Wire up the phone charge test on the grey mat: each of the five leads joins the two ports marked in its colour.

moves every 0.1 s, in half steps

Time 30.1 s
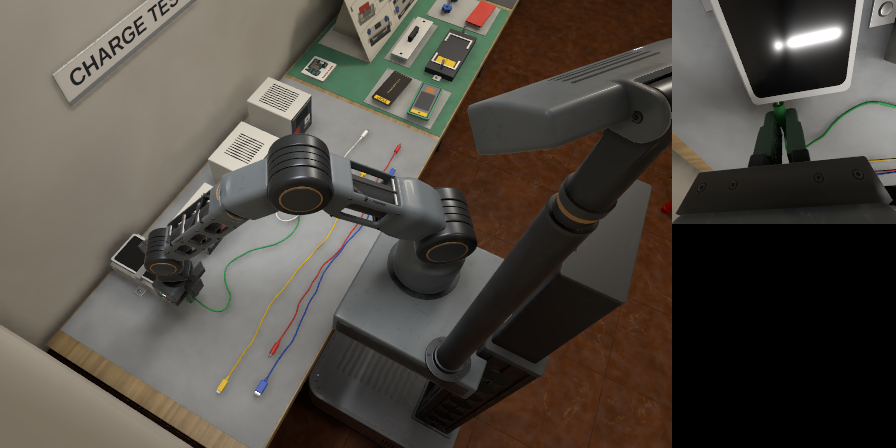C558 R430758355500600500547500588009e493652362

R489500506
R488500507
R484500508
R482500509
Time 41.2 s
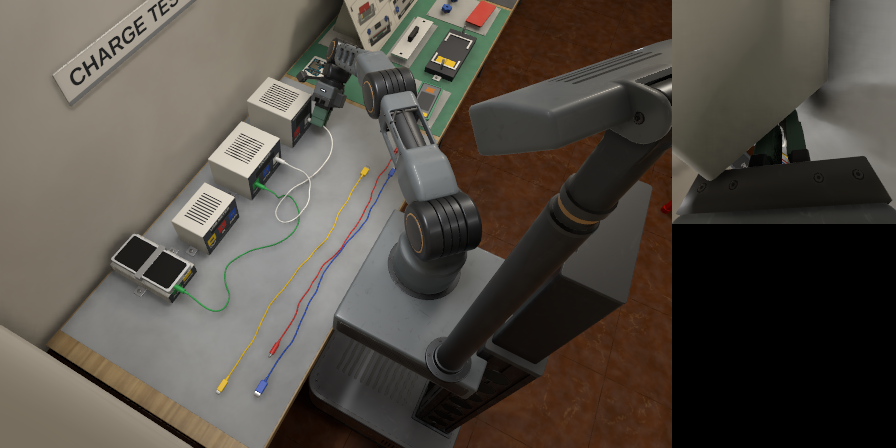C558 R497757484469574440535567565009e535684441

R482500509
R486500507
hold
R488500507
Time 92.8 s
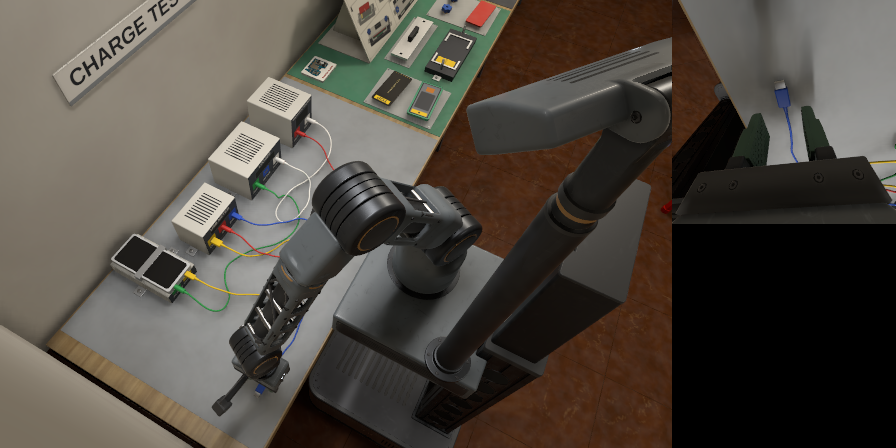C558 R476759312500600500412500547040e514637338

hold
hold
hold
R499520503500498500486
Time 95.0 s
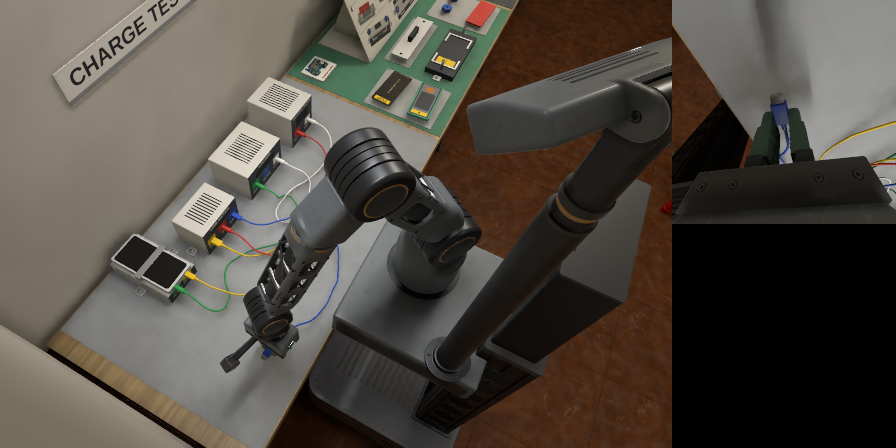C558 R481754330499600499420500560015e518630349

R531478612502542499500
R530486615502542499500
R530492615502542499500
R532498614502540499500
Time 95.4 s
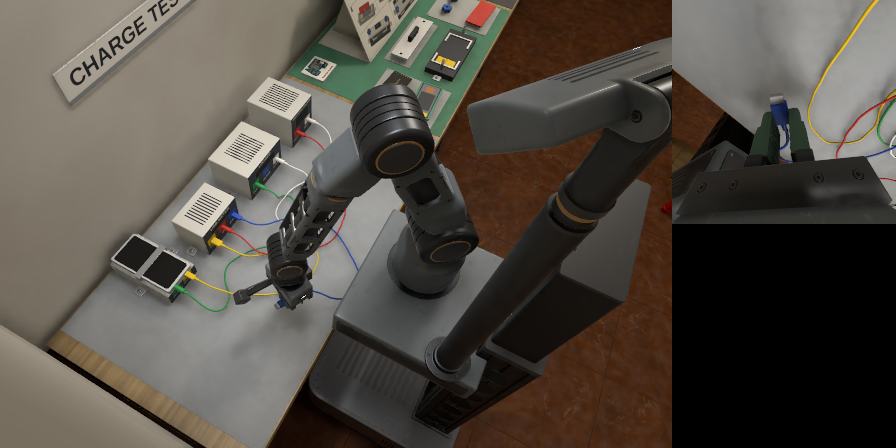C558 R488750355499600499443500582015e525624362

R532500614502540499500
R530500615502542499500
R531500617502542499500
R532500618502542499500
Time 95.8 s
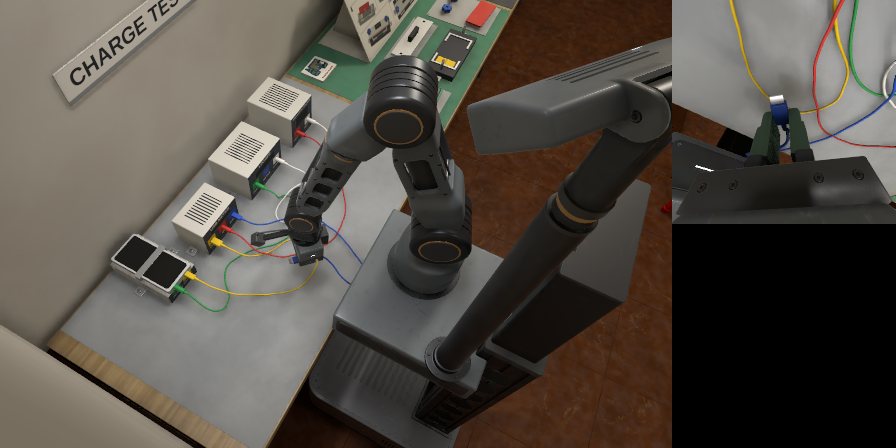C558 R495750380500600499471500596015e529623373

R530500619502542499500
R525502617502542499500
R516502618502542499500
R504500618502542499500
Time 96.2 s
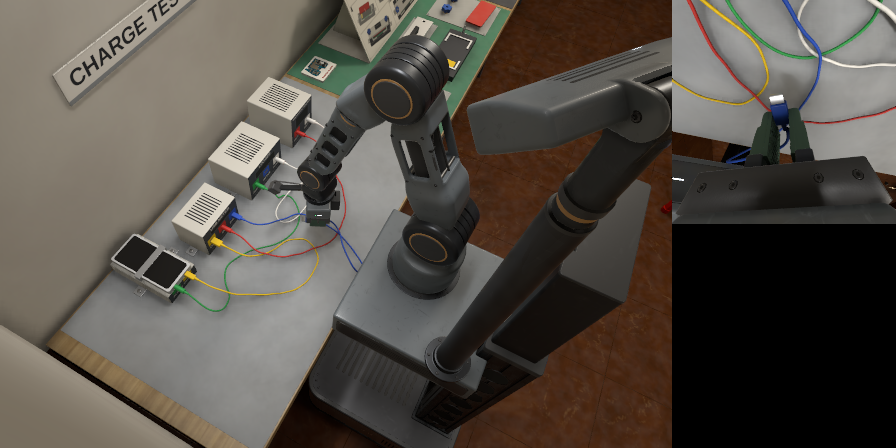C558 R501750405499600500503500600015e531624385

R483502613499540498500
R460504605499540498500
R433508583502540499500
R414512562503536501500
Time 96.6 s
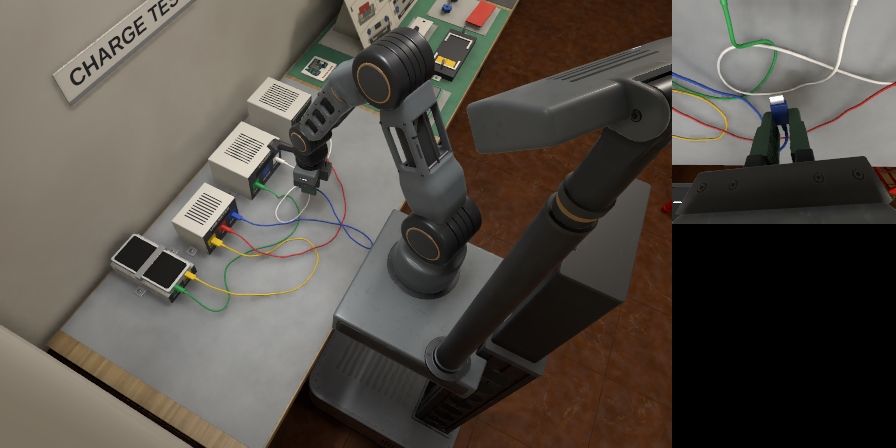C558 R493751427500600499533501594015e526630397

R415518547503528501500
R429522537500518500500
R450522525500508500500
R467520515
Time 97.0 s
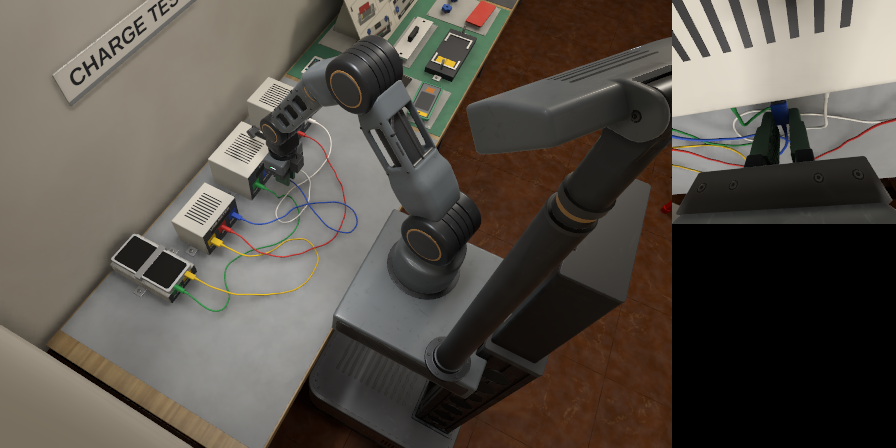C558 R478756436501600500547500588015e517638402

R483512506
hold
hold
hold
hold
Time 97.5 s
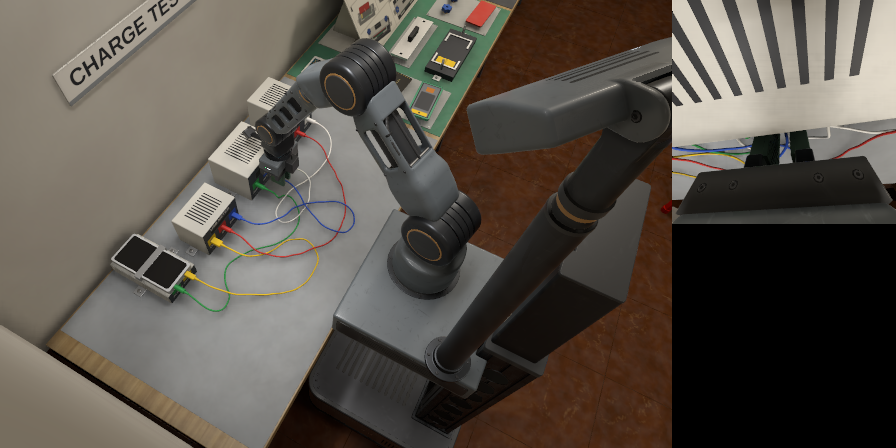C558 R475757437500600500547500588015e515640403

R497498503500502500500
R493498505
R493500505
R493500503
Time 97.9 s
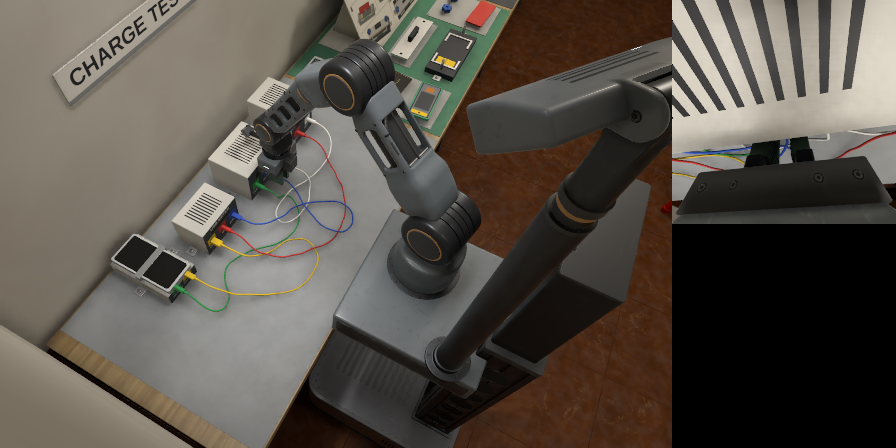C558 R474757438500600500548500588015e515641404

R491498504
R489500506
R489500506
R486500507
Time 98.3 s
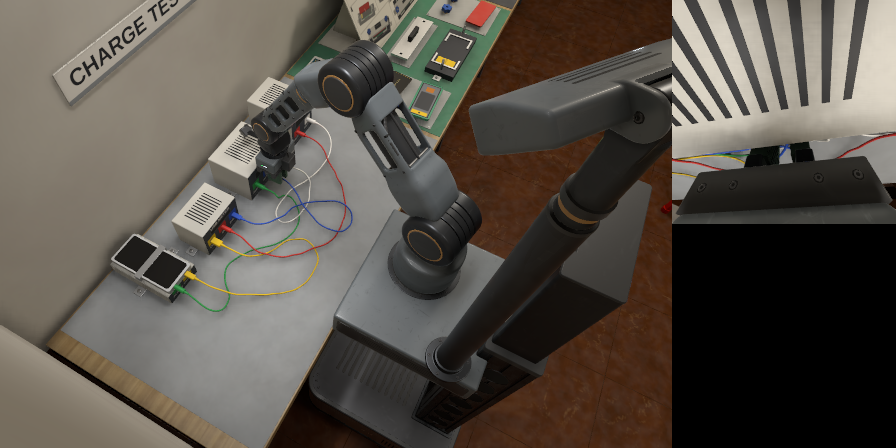C558 R473757438501600499548500588015e514641404

R485500510
R483500511
R479500512501500504500
R481500511
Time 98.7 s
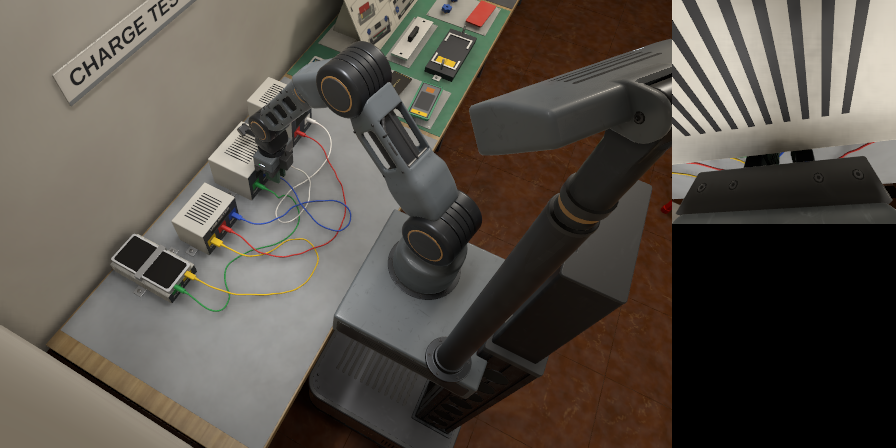C558 R472757439501600499547500588015e513642404

hold
R488500507
R491500505
R497500503
R501500502
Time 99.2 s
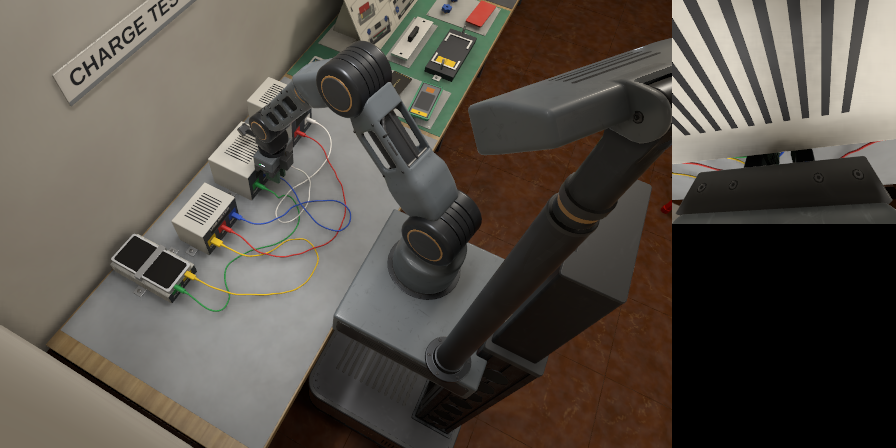C558 R472757439501600499547500588015e514642404

R502500499
hold
hold
R502498499500500500513
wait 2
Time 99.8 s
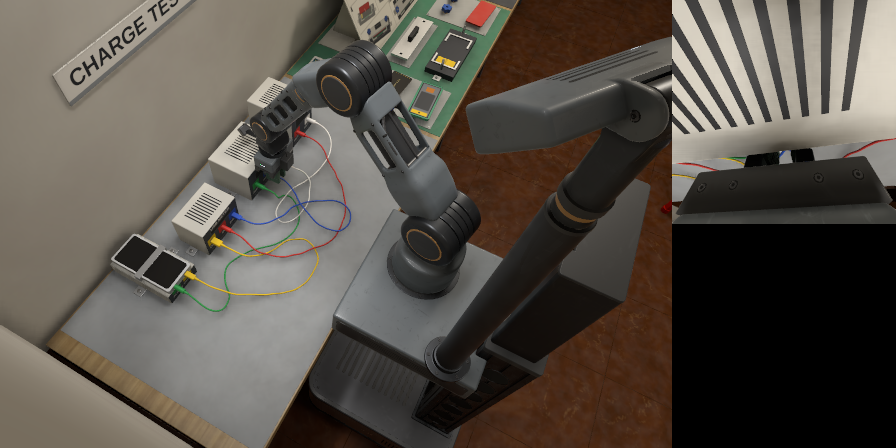C558 R472757439500600500548500588015e514642404

hold
hold
hold
R506492498
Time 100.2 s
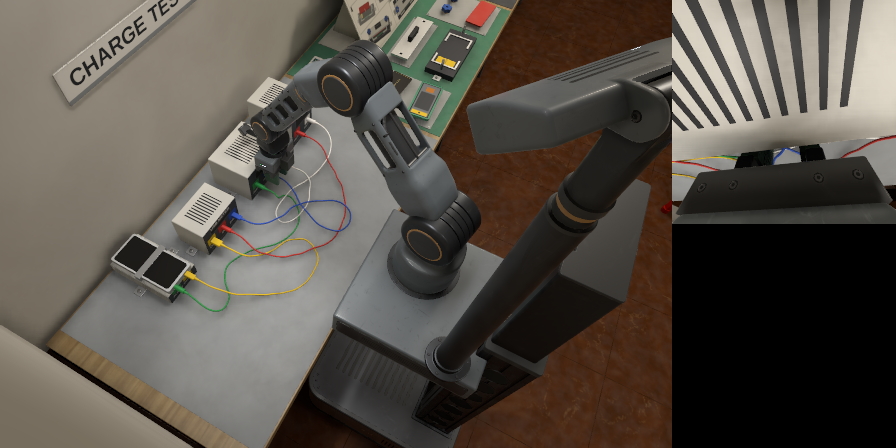C558 R473757438500600500548500588028e514641404

R514470493
R529446485500500500522
R548426475
R563418468
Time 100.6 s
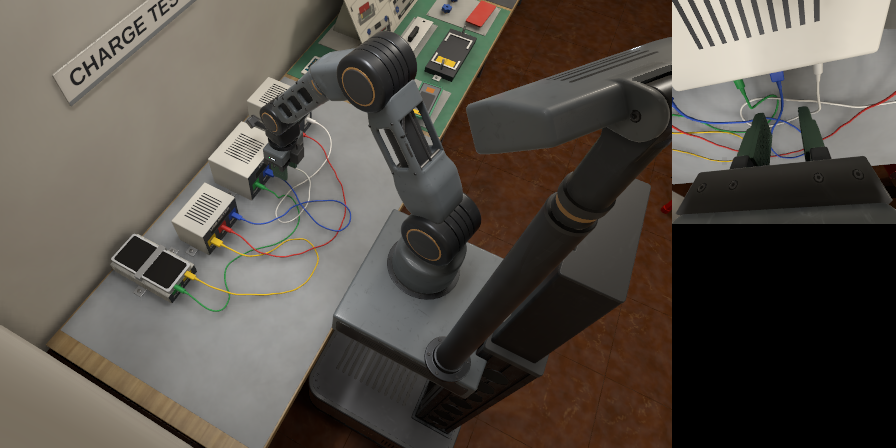C558 R479746435500600500548500588034e522633398

R570418463
R566428467
R561438469
R548452475
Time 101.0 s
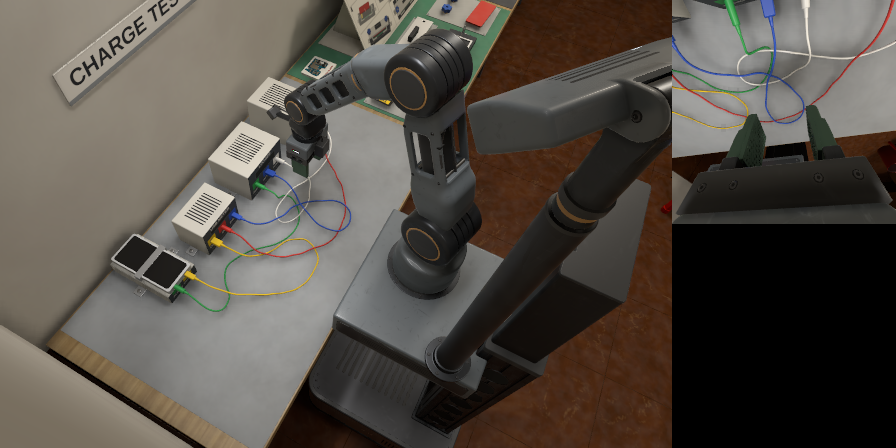C558 R494729427499600500548500588050e538621386

R534466483
R520482490
R509492495
R502498499
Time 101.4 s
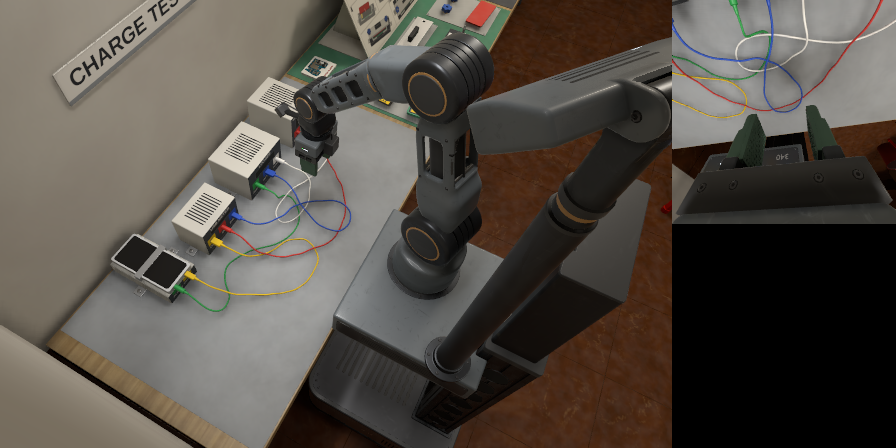C558 R498725425500600500548500588050e544619380

hold
hold
hold
hold
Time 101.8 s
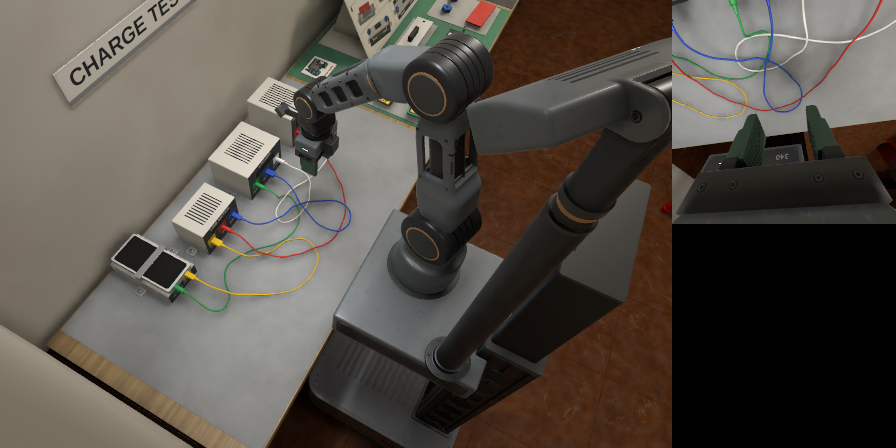C558 R498725425500600500548500588050e544619381

hold
hold
hold
hold
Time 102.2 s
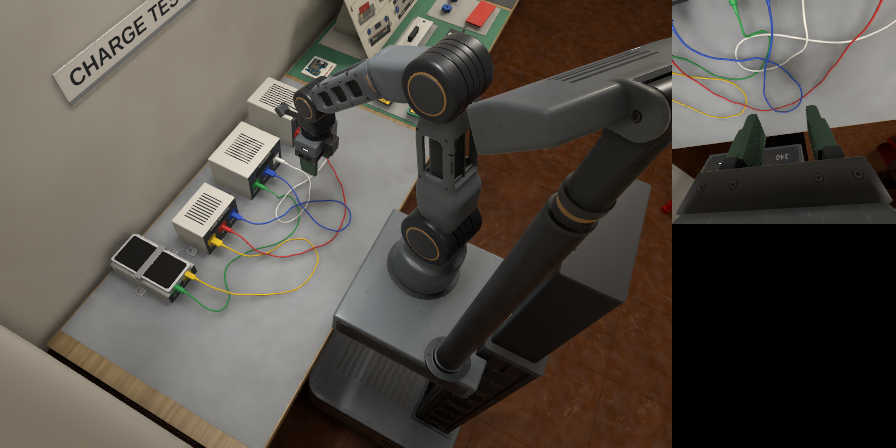C558 R498725425500600500548500588050e544619381

done
